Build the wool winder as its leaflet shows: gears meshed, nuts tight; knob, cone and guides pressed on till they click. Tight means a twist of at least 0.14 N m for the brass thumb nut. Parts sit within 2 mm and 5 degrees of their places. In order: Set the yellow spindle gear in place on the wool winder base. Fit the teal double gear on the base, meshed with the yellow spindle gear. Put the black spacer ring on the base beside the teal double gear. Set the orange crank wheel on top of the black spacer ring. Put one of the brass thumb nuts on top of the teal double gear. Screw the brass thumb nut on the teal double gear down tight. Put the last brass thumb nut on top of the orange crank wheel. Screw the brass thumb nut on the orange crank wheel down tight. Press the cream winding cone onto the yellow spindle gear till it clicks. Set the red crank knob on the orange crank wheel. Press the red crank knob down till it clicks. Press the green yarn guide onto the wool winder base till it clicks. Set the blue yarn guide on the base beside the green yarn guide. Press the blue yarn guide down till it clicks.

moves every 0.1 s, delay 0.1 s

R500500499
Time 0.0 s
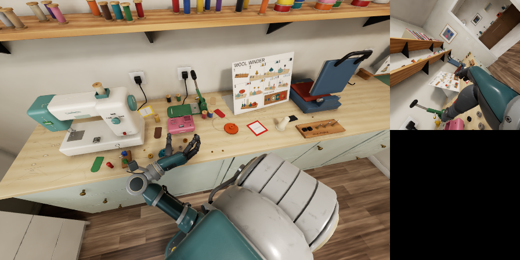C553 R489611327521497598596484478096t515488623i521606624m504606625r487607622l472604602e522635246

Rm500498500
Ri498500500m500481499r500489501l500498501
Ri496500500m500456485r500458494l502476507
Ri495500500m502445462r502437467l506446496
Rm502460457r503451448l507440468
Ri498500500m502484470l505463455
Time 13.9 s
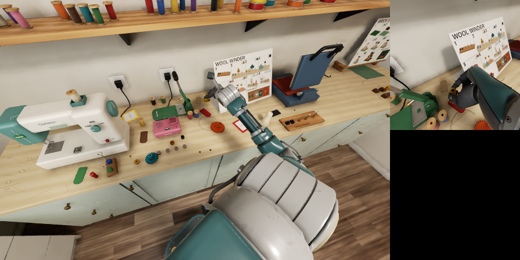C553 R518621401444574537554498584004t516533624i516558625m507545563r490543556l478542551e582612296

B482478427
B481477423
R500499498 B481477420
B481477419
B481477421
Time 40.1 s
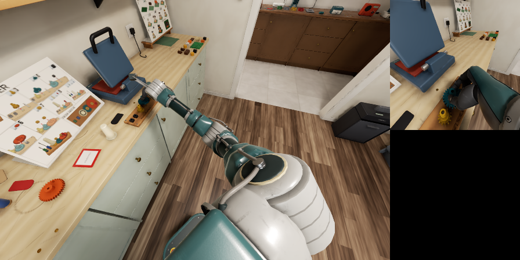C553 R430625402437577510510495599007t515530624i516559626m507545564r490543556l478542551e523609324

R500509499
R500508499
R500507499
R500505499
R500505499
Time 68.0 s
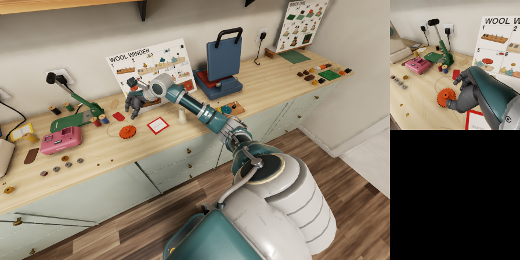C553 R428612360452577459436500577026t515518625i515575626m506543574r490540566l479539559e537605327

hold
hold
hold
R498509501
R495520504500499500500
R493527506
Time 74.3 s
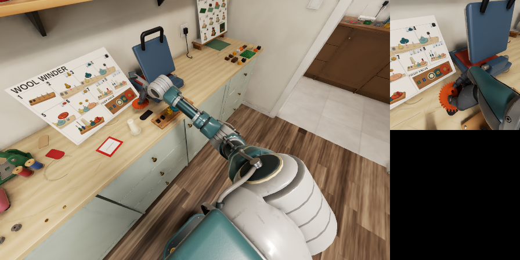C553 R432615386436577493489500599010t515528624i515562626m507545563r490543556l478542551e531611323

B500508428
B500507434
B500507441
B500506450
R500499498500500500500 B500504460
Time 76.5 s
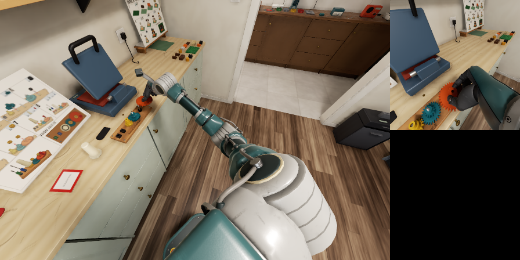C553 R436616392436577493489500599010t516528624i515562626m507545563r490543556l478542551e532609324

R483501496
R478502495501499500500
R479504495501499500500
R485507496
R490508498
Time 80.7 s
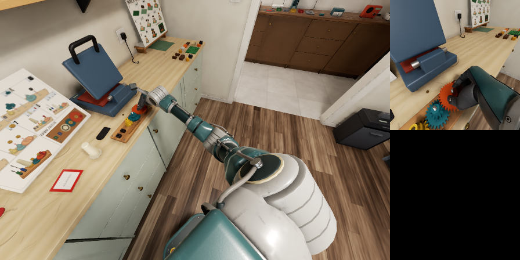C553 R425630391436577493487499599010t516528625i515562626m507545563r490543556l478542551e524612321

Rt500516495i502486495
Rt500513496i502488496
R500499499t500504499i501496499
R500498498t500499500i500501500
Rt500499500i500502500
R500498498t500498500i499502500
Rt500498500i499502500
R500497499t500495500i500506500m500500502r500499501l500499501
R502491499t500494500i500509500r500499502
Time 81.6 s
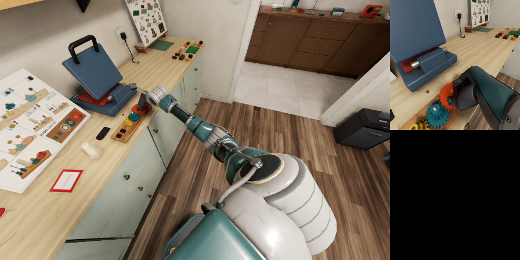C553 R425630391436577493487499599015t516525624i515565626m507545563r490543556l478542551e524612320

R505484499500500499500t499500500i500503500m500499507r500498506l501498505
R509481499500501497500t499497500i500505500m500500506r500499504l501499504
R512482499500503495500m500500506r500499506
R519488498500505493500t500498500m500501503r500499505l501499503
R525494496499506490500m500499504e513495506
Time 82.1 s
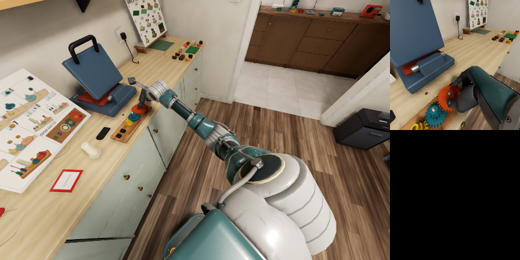C553 R430623391440580494490499599025t515519624i515574626m507544571r490541563l478540556e527610323

R527496495499505489500l501499502
R523495495499503490500r500500501l500500502
R513496496
R504498498500501498500
hold
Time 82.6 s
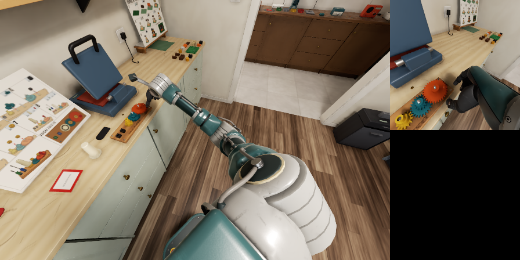C553 R441621390452588497497502600024t515519624i515574626m507543574r490540566l479539559e531608325

hold
hold
B499503501
B497508502
B494514503
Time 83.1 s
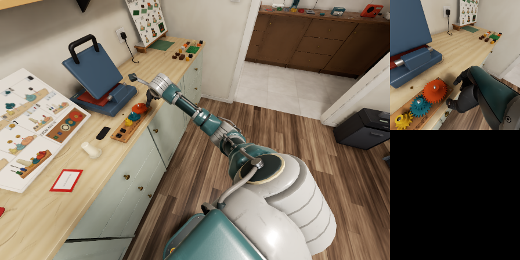C553 R441621389452588497497502600024t515519624i515575626m507543574r490540566l479539559e531608324

B491520504
B489526505
B487531507
B485536508
B483541509
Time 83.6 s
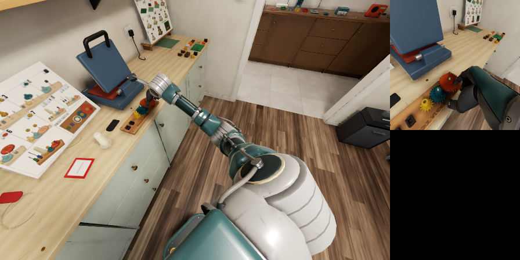C553 R440621389452588497497502600024t515519624i515575626m507543574r490540566l479539559e531608324

B481546510
B479550511
B477554512
B476557512
B474560513
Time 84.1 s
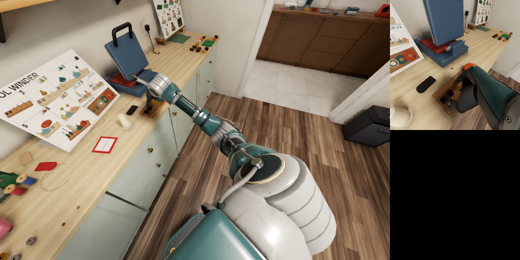C553 R441621389452588497497502600024t515519624i515575626m507543574r490540566l479539559e531608324

B473563514
B472566514
B472568514
B471569515
B470569515
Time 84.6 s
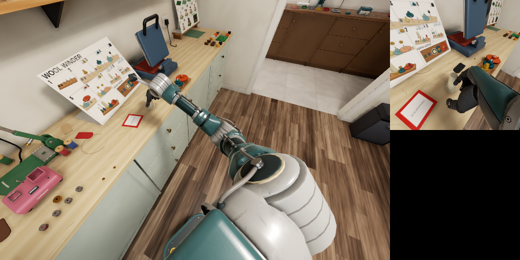C553 R441621390452588497497502600024t515519624i515575626m507543574r490540566l479539559e531608325

B470569515
B470569515
B471569515
B471568515
B472566515
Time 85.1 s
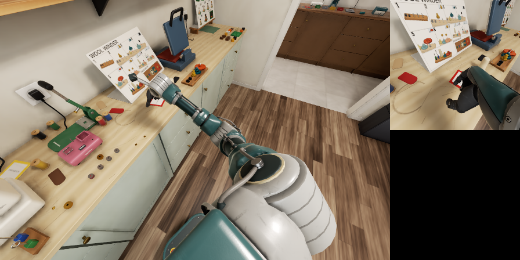C553 R441621390452588497497502600024t515519624i515575626m507543574r490540566l479539559e531608325

B472564514
B474562513
B475559512
B477555512
B478551511
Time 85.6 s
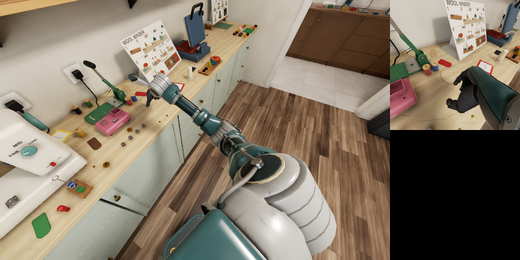C553 R441621390452588497497501600024t515519624i515575626m507543574r490540566l479539559e531608325

B480547510
B482542509
B485537508
B487532507
B489527506
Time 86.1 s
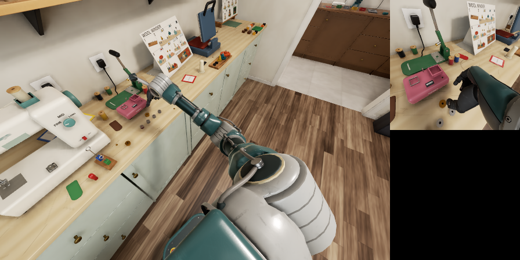C553 R441621390452588497497502600024t515519624i515575626m507543574r490540566l479539559e531608325

B491522505
B493516504
B495511502
hold
hold
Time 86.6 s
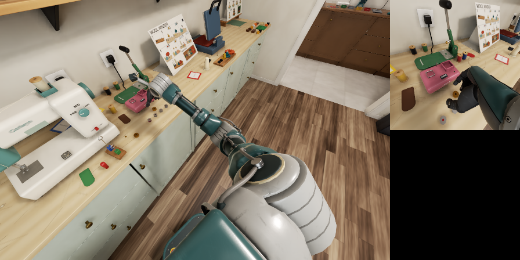C553 R441621390452588497497501600024t515519624i515575626m507543574r490540566l479539559e531608325

hold
hold
hold
hold
hold
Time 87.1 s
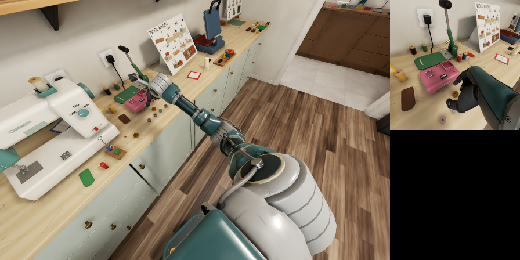C553 R441621390452588497497502600024t515519624i515575626m507543574r490540566l479539559e531608325

hold
R500500500500502496500
R501501501499505491500
R500501502499506487500
R500503503499507485500
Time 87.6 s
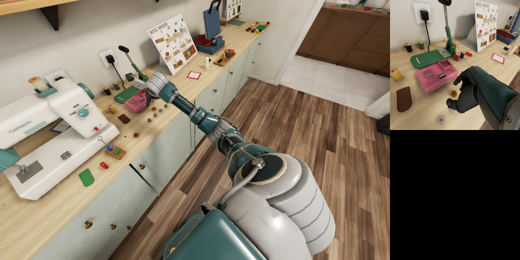C553 R441622391462592499503503600024t515519625i515575626m507543574r490540566l479539559e527606326

R500503504499508484500
R501503504499509483500
R501503504499509484500
R501503503499508485500
R501502502499506487500
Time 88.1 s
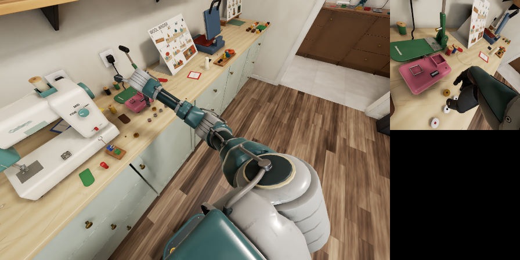C553 R443624394490599500519502598024t515519625i515575626m507543574r490540566l479539559e514599330

R500501501500505489500
R500500501500503493500
hold
R501499499
hold
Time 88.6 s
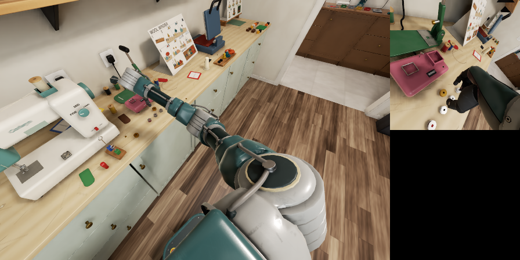C553 R444625394500600500523500597024t515519625i515575626m507543574r490540566l479539559e509596330

hold
hold
R498509500
R496519502
R496524502
R497523500
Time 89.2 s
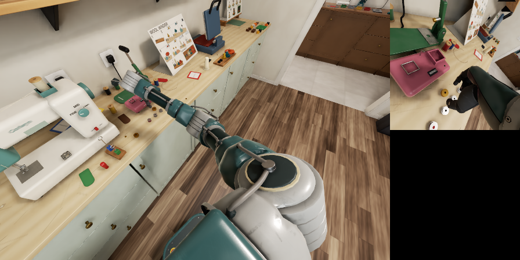C553 R443630395500600500523500597024t515519625i515575626m507543574r490540566l479539559e508598329

R499520499
R500516499t500503500i500495500
R500510499t500505500i500493500
R500506498t500505500i500493500
R500502498t500505500i500492500
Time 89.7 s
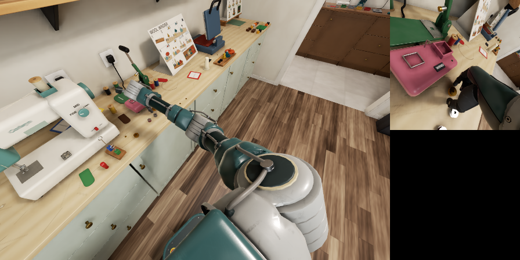C553 R442639396500600500523500597018t515523625i515569626m507543574r490540566l479539559e507600327

Rt500504500i500493500
Rt500504500i501492499
Rt500505500i501492499
Rt500503499i501494498
Rt500509498i501489497m500500498r500500498l500501499
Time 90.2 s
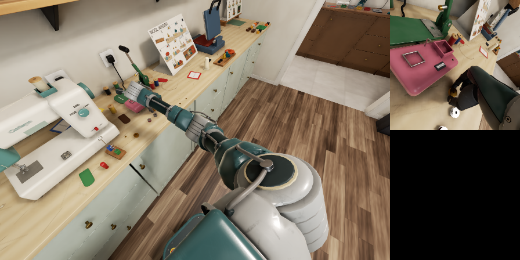C553 R442639396500600500523500597010t515527625i515562626m507543574r490540566l479539559e507600327

Rt501516495i502484494m500500497r500500497l501500497
Rt502519495i503482494m500500497l501501497
Rm500500497r500500497
Rt502518495m500500497r500500497l501501498
R500499499m500500497l500500498
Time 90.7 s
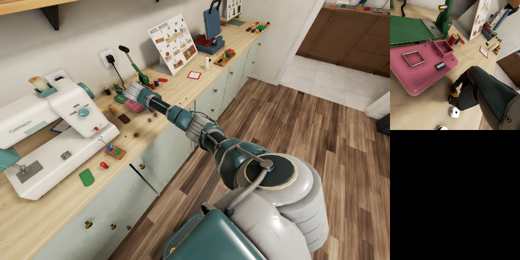C553 R442639396500600500523500597009t515528625i515561626m507544570r490540562l479540556e507600327

R500493499i503482493m500500497r500500497l500500498
R500488499500498500500
R500486499500495501500m500500497r500501497l500501498
R501489498500492500500
R502489497501488500500m500500497r500501498l500501498
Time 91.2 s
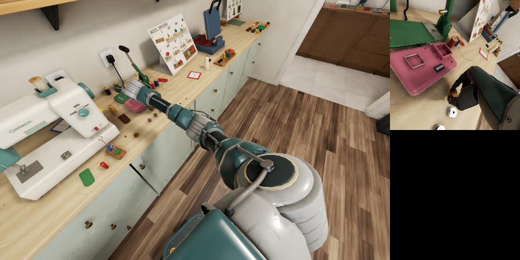C553 R442635396500600500518500598009t516528625i515560626m507544566r490541558l478540553e510599328

R501489496501485500500e517498506
R502488495500483501500
R502487493500482501500m500501499r500501499l500501499
R503488491500482500500
R504491489500481500500
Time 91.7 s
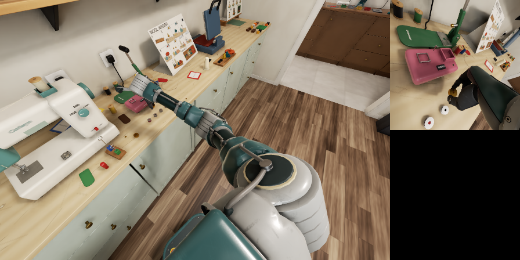C553 R443630393499600500489500599009t516528625i515560626m507544563r490542556l478542551e519599330

R505494487500481500500
R506495487500482500500
R505495487500482500500
R504494489500483500500
R503494490500485500500
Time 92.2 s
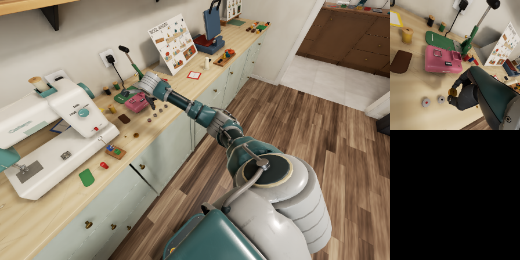C553 R445627388500600500457500590010t516528625i515560626m507545563r490542556l478542551e530600331

R502494492500487500500
hold
R500498498500498500500
hold
hold
hold
